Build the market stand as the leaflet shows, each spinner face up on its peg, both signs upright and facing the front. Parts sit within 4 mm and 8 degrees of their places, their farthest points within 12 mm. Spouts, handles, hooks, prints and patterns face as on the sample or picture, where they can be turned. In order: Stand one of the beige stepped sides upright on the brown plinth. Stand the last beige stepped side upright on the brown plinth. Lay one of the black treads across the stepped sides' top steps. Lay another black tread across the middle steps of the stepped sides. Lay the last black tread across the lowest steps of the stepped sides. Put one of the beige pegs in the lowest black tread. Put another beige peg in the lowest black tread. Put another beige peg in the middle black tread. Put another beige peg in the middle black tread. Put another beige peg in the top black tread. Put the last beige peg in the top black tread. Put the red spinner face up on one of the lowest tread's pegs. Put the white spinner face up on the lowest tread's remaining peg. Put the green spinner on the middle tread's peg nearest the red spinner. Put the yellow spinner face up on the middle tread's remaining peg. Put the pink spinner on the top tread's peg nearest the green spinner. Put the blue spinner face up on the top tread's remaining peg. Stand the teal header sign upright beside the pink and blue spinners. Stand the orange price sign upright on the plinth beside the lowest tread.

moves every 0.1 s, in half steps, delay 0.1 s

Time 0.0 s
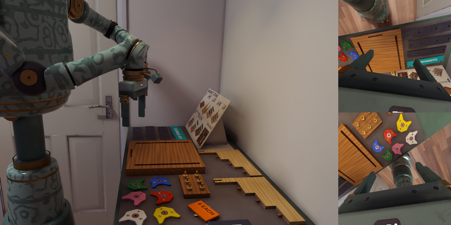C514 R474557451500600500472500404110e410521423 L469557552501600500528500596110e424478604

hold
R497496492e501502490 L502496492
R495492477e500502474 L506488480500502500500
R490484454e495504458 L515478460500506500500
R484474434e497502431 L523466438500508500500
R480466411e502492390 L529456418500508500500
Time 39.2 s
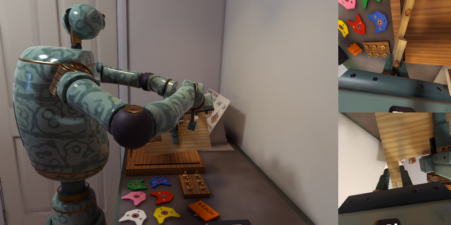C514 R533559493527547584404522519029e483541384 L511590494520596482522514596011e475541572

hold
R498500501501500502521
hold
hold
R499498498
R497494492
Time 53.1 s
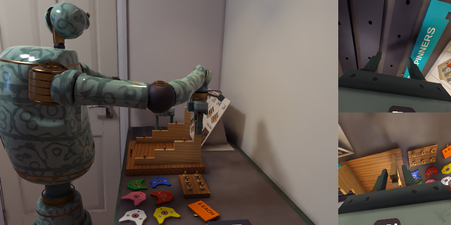C514 R531581500500600500511500401040e494534438 L496613610501600501599499511069e424552616

L500528500
L500532500
L500530500
L498524501
hold
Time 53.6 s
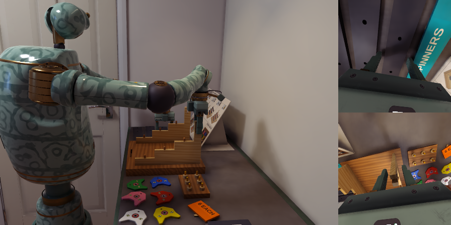C514 R531581500500600500511500401040e494534438 L496621610501600500599499511069e424555615

hold
L499498498
hold
R500500500500500500460 L500500500500500500460
L500500500500500500460
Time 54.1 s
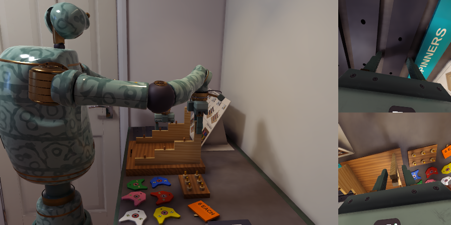C514 R531581500500600500511500401040e494534438 L496622610501600501599499511068e424556614

L500498500500500500460
L499498498500500500490
L499496498500500500490
R500502500 L498484501500500500490
R500506500 L498468501
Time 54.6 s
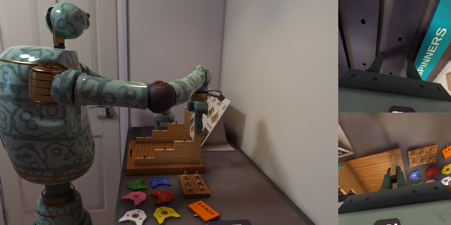C514 R531581500500600500511500401012e494535438 L496621610500600501599499511054e424556614

L500446500
L501428497
L502404499
L500386500
L500374500
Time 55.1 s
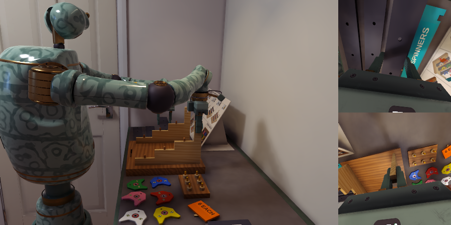C514 R531581500500600500511500401012e494535438 L496603610501600501599499512054e423549617

L502370496
L505376485
L509386469
L516416435
L525448404
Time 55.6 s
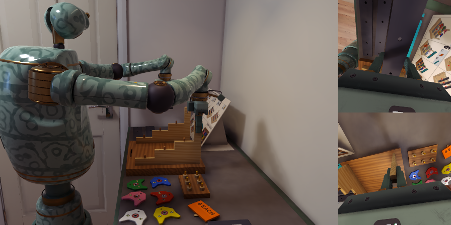C514 R531581500500600500511500401012e494535438 L497571605501600501599499512054e426534619

L531476384
L532492374
L532500371
L530500372
L532500374
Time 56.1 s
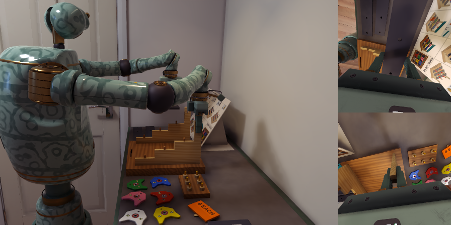C514 R531581500500600500511500401012e494535438 L504567574500600501599499512054e441527609

L532498374
L530500372
L530504375
L526520391
L523538412
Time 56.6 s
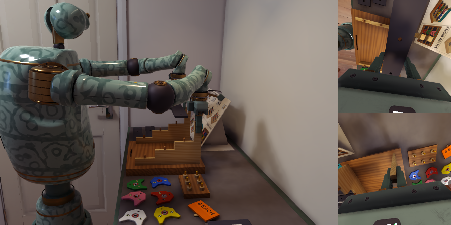C514 R531581500500600500511500401012e494535438 L512568540500600501599500512054e456525588

L514558444
L509568469
L504558488
L501540497
L501520502
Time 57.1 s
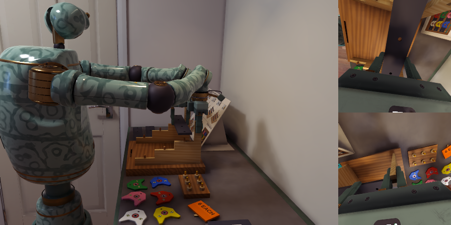C514 R531581500500600500511500401012e494535438 L515582529501600501599499512054e461533577

L501508502
hold
hold
L498504501
L499510503
R500506500 L501514502
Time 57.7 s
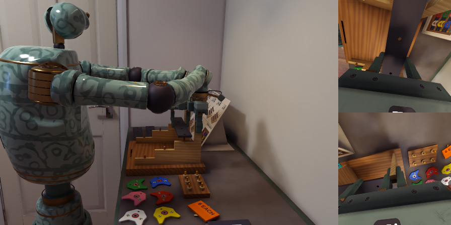C514 R531581500500600500511500401012e494535438 L515584529501600501599499512054e461535577

L501514502
R501508497501500502500 L500518500
R500510496 L500524500
L500526500
L499524503
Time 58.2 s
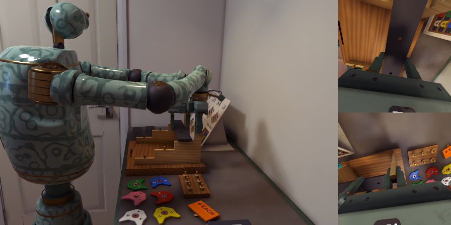C514 R531581500500600500511500401012e494535438 L515588529501600500599499512054e460538577

R501510497 L500520504
hold
R500508500 L499512503
R499506503 L499504503
L499502503
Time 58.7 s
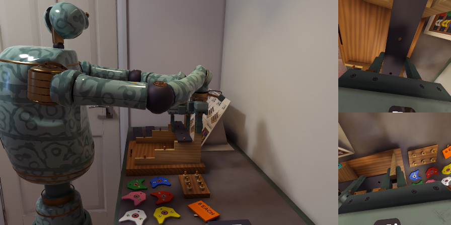C514 R531581500500600500511500401012e494535438 L515589529501600500599499511054e460538577

hold
hold
L499502503500500500510
L499502503500500500509
hold
hold
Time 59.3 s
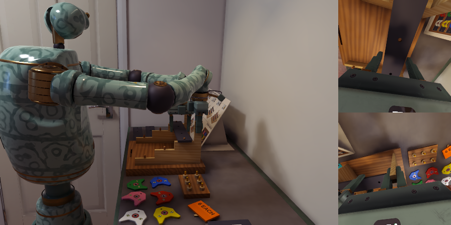C514 R531581500500600500511500401012e494535438 L515589530501600500599499512064e460538577

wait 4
L503500501
hold
hold
hold
L499488503500500500505
L497472507
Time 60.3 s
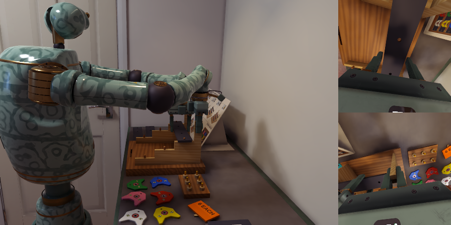C514 R531581500500600500511500401012e494535438 L515589530501600500599499512063e460538577

L492460521
L482458539
L468472570501500502500e469490567
L456490596e455504585
L449504610
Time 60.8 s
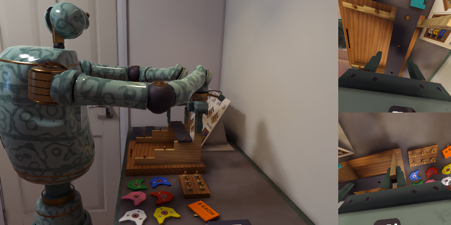C514 R531581500500600500511500401012e494535438 L511581538501600500599499512068e457534586

L447508614
L446508612
L446510612
L448510613
L448510613
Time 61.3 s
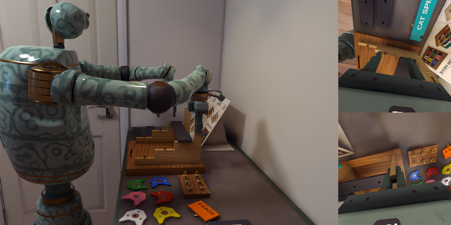C514 R531581500500600500511500401012e494535438 L498582567501600500599499512068e439536609

L446508612
L447508611
L449514610
L451520606
L459534585
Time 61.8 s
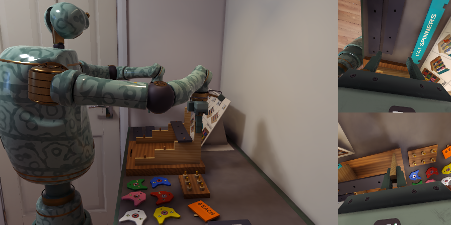C514 R531581500500600500511500401012e494535438 L484585597501600500599499512068e417537623

L472550560
L485568536
L491578520
L495582508
L499576503
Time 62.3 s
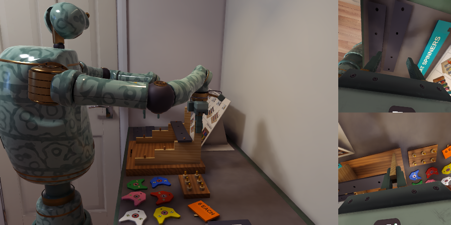C514 R531581500500600500511500401012e494535438 L477599612500600500599500512068e406541626

L500558500
L500538500
L500518500
hold
hold
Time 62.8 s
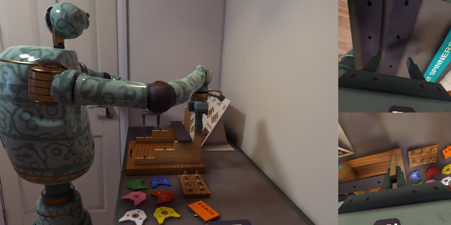C514 R531581500500600500511500401012e494535438 L477613612500600500599500511068e406547625

hold
L502508499
L502520499
L502530499
L500532500502498499500
L500530500
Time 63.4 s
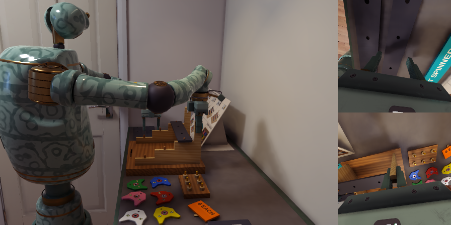C514 R531581500500600500511500401012e494535438 L477617612500600501599500511068e407548624

L500524500
L500514500
hold
hold
hold
L500498500500502500460
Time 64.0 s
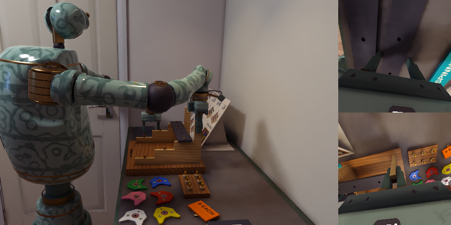C514 R531581500500600500511500401012e494535438 L477622612501600501599499512068e407550624

L500500500500502500460
L500500500500500500460
L500500500500498500490
L500492500500500500490
L502478499500500500490
L503458501
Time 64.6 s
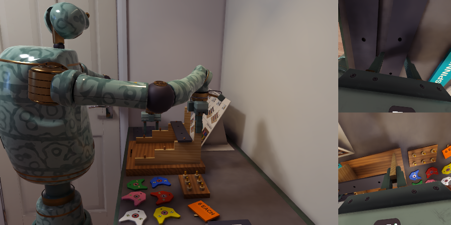C514 R531581500500600500511500401012e494535438 L477621612501600501599499512054e407550624

L500438500
L502416499
L503396493
L507394474499500503500
L513408445
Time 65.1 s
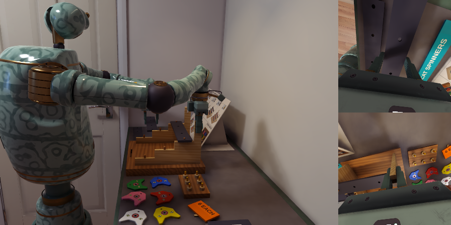C514 R531581500500600500511500401012e494535438 L477603611501600502599499512054e406543626

L519436414
L525464390
L529484378
L530492372
L529494373
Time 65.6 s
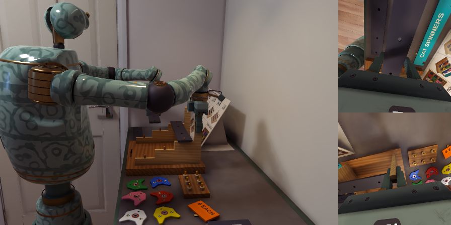C514 R531581500500600500511500401012e494535438 L482588588500600502599500512054e419539622

L529492373
R500506500500500500500 L529492373
L529494373
L527494374497502499500
L528492376
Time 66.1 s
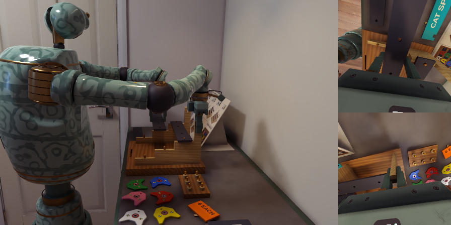C514 R531581500500600500511500401012e494535438 L490586554500600502599500512054e442537607

L527502389
L520518412e543516430
L511530443e522528453
L507532474e507528477
L503526493
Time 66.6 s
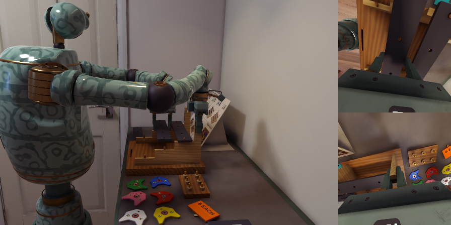C514 R531581500500600500511500401012e494535438 L495589528500600501599500511054e455539588

hold
hold
hold
L502506499502500499500
L502514499
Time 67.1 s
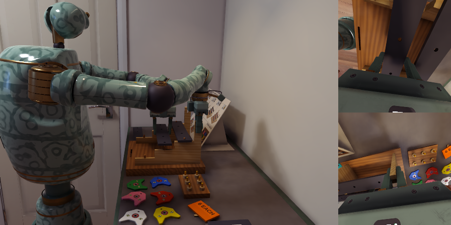C514 R531581500500600500511500401012e494534438 L496593528501600501599499511054e455542587

L500516500
L501514502
R501508497 L501518502
R500510496501500502500 L500524500
L501526502
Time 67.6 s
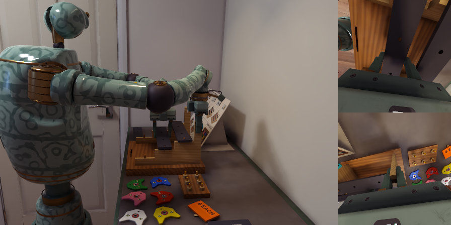C514 R531581500500600500511500401012e494535438 L496597527501600501599499511055e455544586

L501526502
R501510497 L500522504
L500520504
R500508500 L501512502
R499506503498500501500 L501506502
L501504502
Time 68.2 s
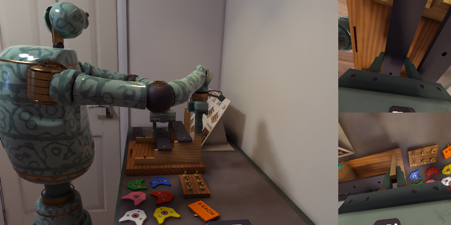C514 R531581500500600501511501401012e494535438 L496598527501600501599499511054e455545586

hold
hold
L500500500500500500500
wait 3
L501500502500500500510
L501500502500500500509
hold
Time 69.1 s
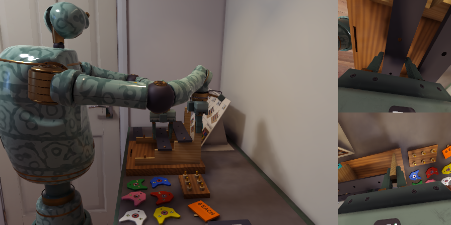C514 R531581500500600500511500401012e494535438 L496598527501600501599499511064e455545587

L500500500
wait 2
L500488500
L500470500
L501444502
L501420502
